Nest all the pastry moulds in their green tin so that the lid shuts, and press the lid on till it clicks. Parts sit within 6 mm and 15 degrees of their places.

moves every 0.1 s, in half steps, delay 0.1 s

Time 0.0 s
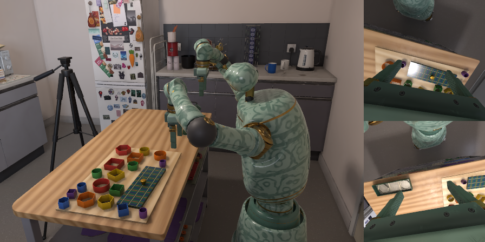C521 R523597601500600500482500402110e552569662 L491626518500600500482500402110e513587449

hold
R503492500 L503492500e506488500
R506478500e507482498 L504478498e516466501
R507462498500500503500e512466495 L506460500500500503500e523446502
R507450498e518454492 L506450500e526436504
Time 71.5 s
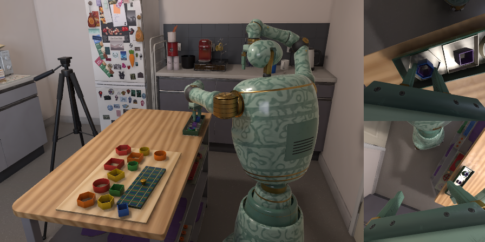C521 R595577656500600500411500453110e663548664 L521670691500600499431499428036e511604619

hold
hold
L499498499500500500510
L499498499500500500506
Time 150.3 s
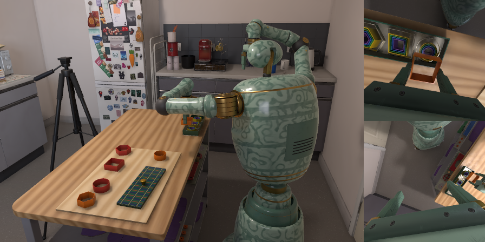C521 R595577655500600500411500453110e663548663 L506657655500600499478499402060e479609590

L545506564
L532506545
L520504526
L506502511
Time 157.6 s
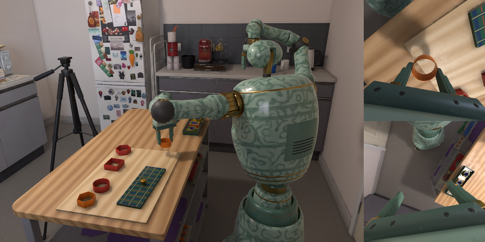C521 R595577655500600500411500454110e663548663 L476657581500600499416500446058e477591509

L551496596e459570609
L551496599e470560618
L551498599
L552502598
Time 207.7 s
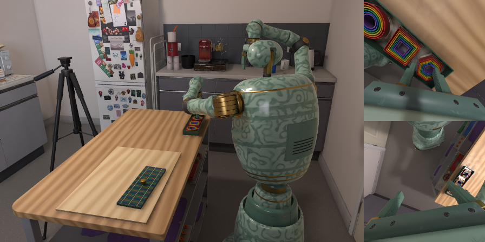C521 R595577656500600499411500453110e663548664 L519661683500600501473499596036e508619614

L455494398499510499500
L453496396497510500500
L454498395496508499500e430508413
L456498396496508499500e440506411
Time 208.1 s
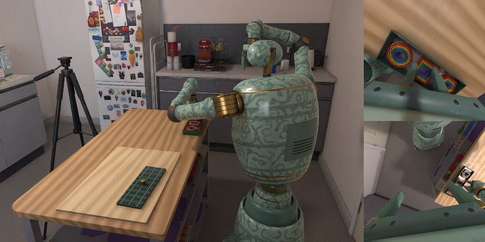C521 R595577655500600499411500453110e663548664 L508659662499600502480498598036e488624597

L455498398497510500500
L456498396497510500500
L459498396496508499500
L459498396496508499500
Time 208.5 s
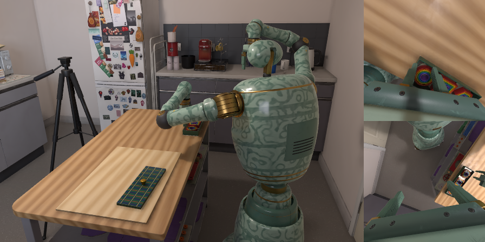C521 R595577655500600499411500453110e664548664 L499659640499600501486499599036e476624576

L459498396499508499500e474494394
L459498396499510499500
L460500395497510500500
L462500396497510500500
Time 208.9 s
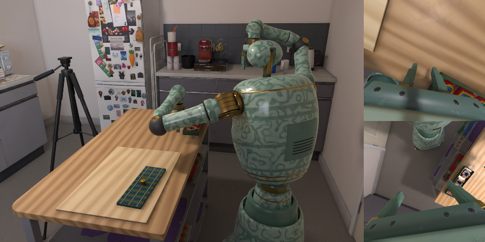C521 R595577655500600499411500453110e663548664 L489658618500600501493499600036e470623552

L463500394497508500500
L464500393499508499500
L467500396499510499500
L469498400497510500500
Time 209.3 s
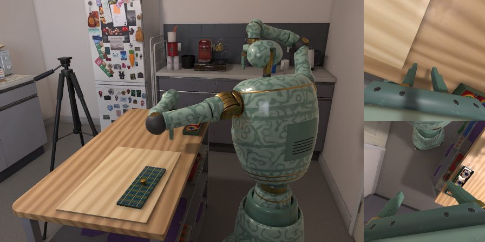C521 R595577655500600499411500453110e663548664 L481659595501600501499499600036e470609525

L469496400499510501500
L466498397500508500500
L469498394501508499500
L470500393501508499500
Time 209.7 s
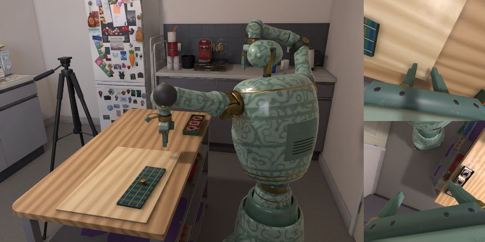C521 R595577656500600499411500454110e663548664 L474659573500600500506500600036e481574509

L471500394500508500500
L471502394499508499500
L471502394499508499500e558492450
L474502394499510501500e557504449
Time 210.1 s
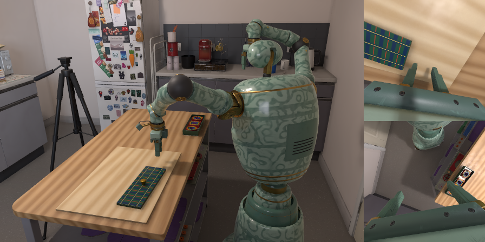C521 R595577655500600499411500454110e663548664 L467659549501600501512499599036e496564497

L476504392499510501500e554506457
L474504394497508500500
L476504395499508499500
L476504395500510500500
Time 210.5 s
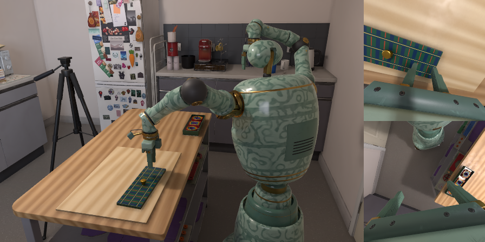C521 R595577656500600499411500453110e663548664 L461660523500600501520499598036e511566486

L477504402499510501500
L481504416497508500500
L485504441497506500500
L491504465499504501500
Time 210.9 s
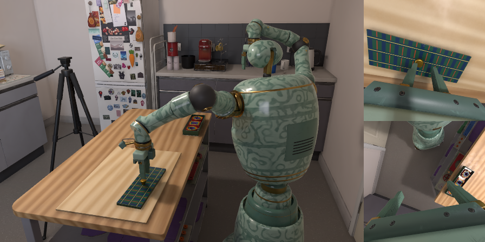C521 R595577655500600500411500453110e663548664 L457661506500600501525499597036e515569482

L496502483500504500500
hold
hold
hold
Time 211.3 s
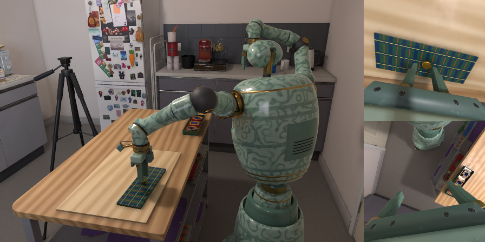C521 R595577655500600500411500453110e663548664 L456662503500600501527499596036e516570481

hold
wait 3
L502508504
L503520505500498500500
L504536504
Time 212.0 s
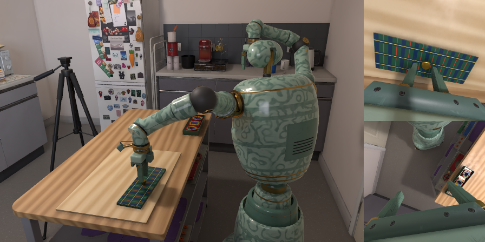C521 R595577655500600500411500453110e663548663 L456662503500600500527499596036e516570481

L501544501
L500530500
L500510500499500501474
hold
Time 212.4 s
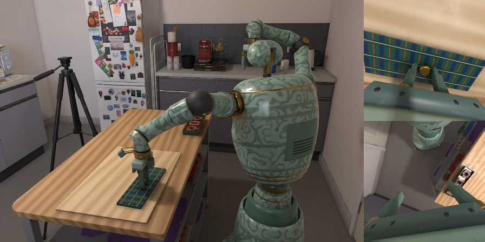C521 R595577655500600500411500453110e663548663 L457669504500600500526500596036e513573481

L500510500
L499500499
hold
hold
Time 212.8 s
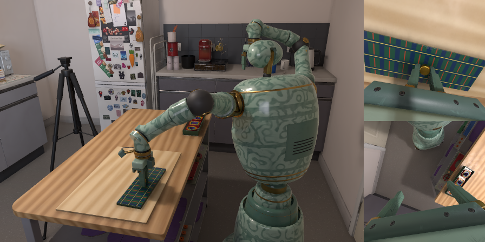C521 R595577655500600500411500453110e663548664 L457669504500600500526500596023e513573481

L500500500500500500510
hold
L500494500500500500490
L500478500500500500477
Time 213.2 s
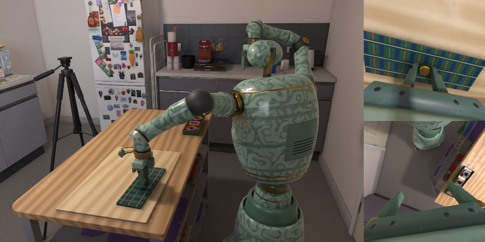C521 R595577655500600500411500453110e663548663 L456669504500600500526500596032e513573481

L501460499
L501444499
L503446511
L509468538
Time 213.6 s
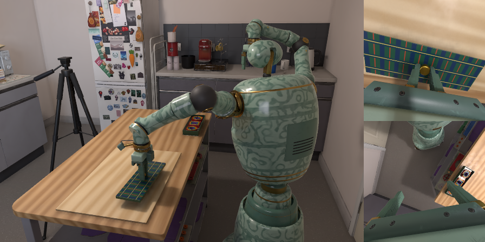C521 R595577655500600500411500453110e663548663 L457660504500600500526500596023e516569482

L512490567
L518496591
L524496605500498500500
L526496609
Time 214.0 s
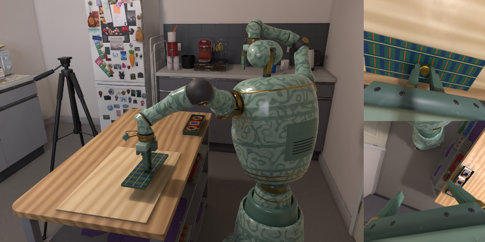C521 R595577655500600500411500453110e663548663 L460657520500600499526501597023e513564485

L526496609e452498530
L526498609
L527498608
L529498606
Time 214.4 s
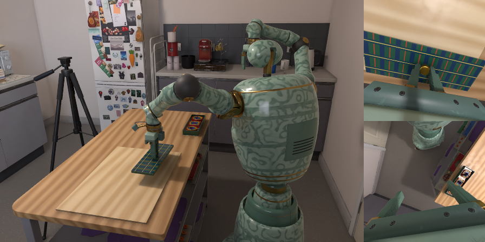C521 R595577655500600500411500453110e663548663 L466657544500600499525501597023e503563492

L530498607
L531498606
L533498607e432552552
L536498607501498501500e429574555
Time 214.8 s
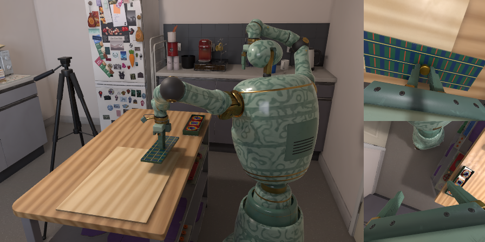C521 R595577655500600500411500453110e663548663 L473657568500600499525501597023e489567503

L535500601e431598562
L533500592e440632559
L532500582e455680565
L534500584501498499500e472690588
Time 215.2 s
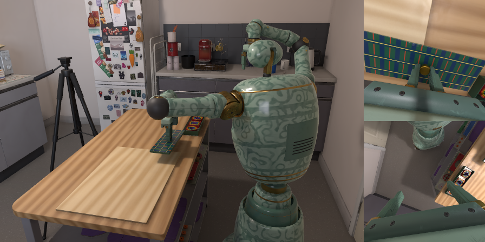C521 R595577655500600500411500453110e663548664 L481657591500600499524500597023e472599519

L539500597e484644620
L546498605500500503500
L550498603
L551500599
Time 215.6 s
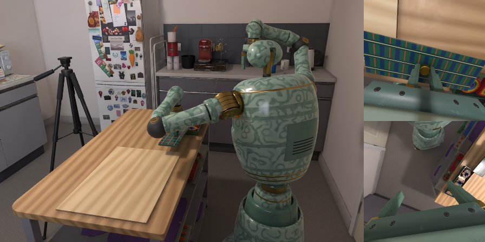C521 R595577655500600500411500453110e663548663 L490657610500600499523501597023e470620539

L552500598503500500500
L556500596503498500500
L558500594e524498605
L558500594
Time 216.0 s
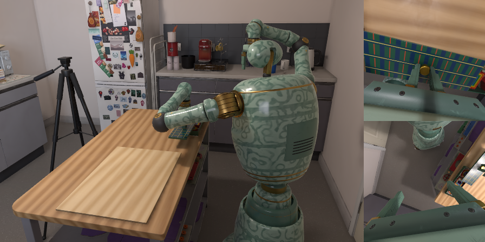C521 R595577655500600500411500453110e663548663 L502657632500600499523501597023e472624566

L558500594
L559502593503498500500
L559502593
L556502585e562508577
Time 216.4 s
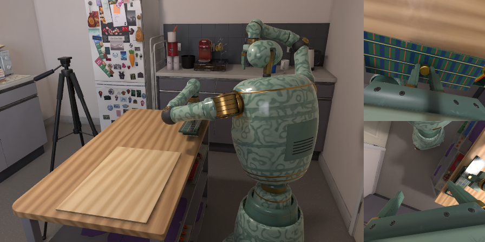C521 R595577655500600500411500453110e663548663 L516658655500600499522501598023e485623593

L548502572
L534502552
L522502533
L509502516
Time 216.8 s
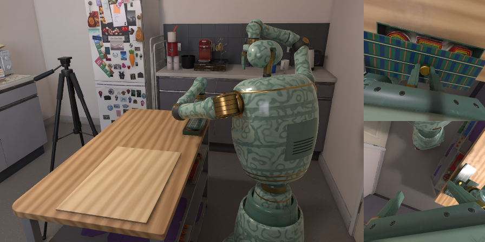C521 R595577656500600500411500453110e663548663 L524658667500600499522501598023e494624603

hold
hold
L500498497500498500500
L500498497
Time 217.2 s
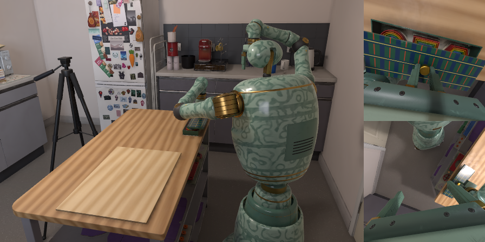C521 R595577655500600500411500453110e663548663 L525658668500600500522500598023e496624604

hold
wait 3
L499498499
hold
L500498497
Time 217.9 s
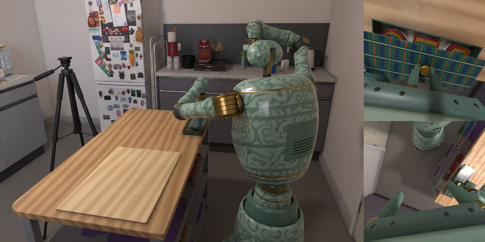C521 R595577655500600500411500453110e663548664 L525658668500600500521500598023e496624604

hold
hold
L488504505501500501500
L475512513503500505500
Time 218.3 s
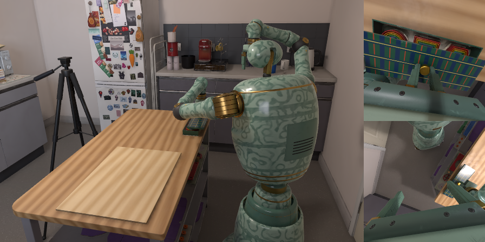C521 R595577655500600500411500453110e663548664 L525658668500600500521500598023e495624604

L474516511502500507500
L480516504500500508500
L488510495
L494502489
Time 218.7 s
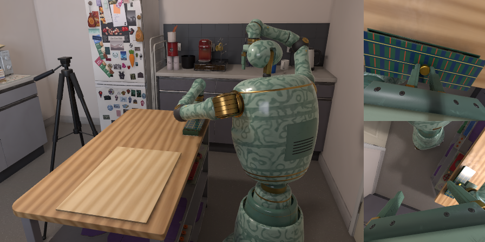C521 R595577656500600500411500453110e663548664 L520662670495600501521500598023e496626604

L495500490503500500500
L496502496504500501500
L491502498
L489502501501500499500
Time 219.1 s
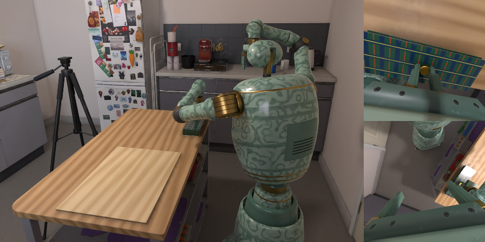C521 R595577656500600499411500454110e663548663 L519663669494600502521499598023e495627602

L489504501500500494500
L496506499498500490500
L499504499498500493500
L500504497498500496500
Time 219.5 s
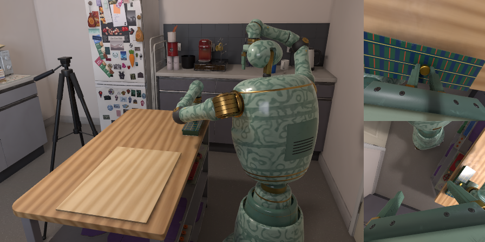C521 R595577656500600500411500453110e663548664 L517664669499600502521498598023e495628601

hold
hold
hold
L500508497
L500514497e508518497
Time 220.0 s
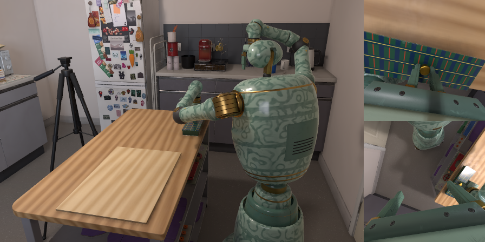C521 R595577655500600500411500453110e663548664 L517664669501600502521498598023e495628601

L500520497
L500524497499498499500
L500526497
L500528497
